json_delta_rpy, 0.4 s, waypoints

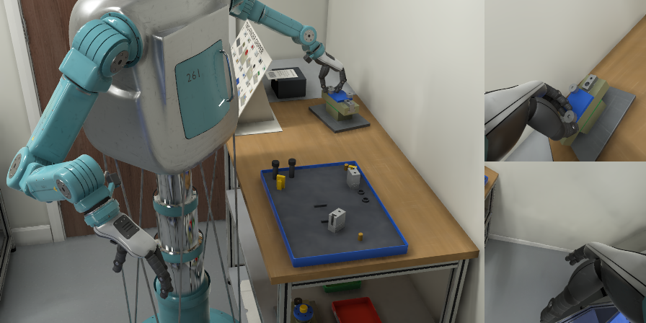R 287 -482 1093, 0 0 -100, 100 0 0, 96, tips 15 -12 123, 21 106 124, 4 106 125. L 142 742 957, -1 0 -100, -80 -60 1, 24, tips 17 -27 124, 24 -67 125, 6 -66 125. Base. Camera 910 -1150 1888, -44 73 -52, 86 51 -1

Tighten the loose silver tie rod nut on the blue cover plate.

{"right": {"position": {"x": 0.1, "y": 0.2, "z": 0.1}}, "left": {"position": {"x": 2.9, "y": -1.8, "z": -0.1}, "rotation": {"roll": -0.1, "pitch": -0.6, "yaw": 22.8}, "grip": 0.29, "thumb": {"thumb_x": -1.0, "thumb_y": 1.0, "thumb_z": 0.0}, "index": {"index_x": 0.0, "index_y": -1.8, "index_z": -0.7}, "middle": {"middle_x": 0.0, "middle_y": -2.0, "middle_z": 0.0}}, "base": {"forward": 0.0, "left": -0.1, "turn_left": 0.0}}
